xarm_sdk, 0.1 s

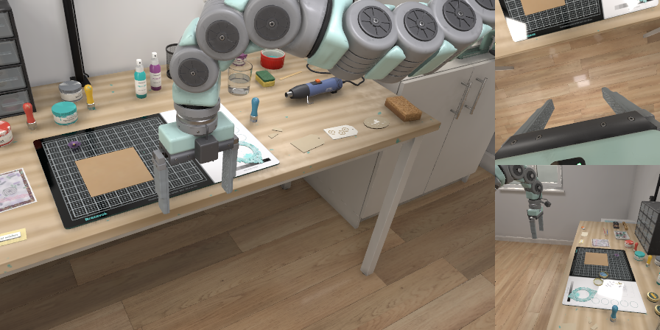R 259 500 190, 0 0 -100, 0 -100 0, 110. Base. Camera -285 760 716, 66 -44 -60, -50 -86 7
arm.set_servo_cartesian([258.7, 500.2, 189.7, -180.0, 0.2, 0.3])
arm.set_gripper_position(847)
base.move(0.0, 0.0, 0.0)

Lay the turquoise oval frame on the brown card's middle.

arm.set_servo_cartesian([291.0, 471.7, 179.6, -180.0, 0.2, 2.3])
arm.set_gripper_position(788)
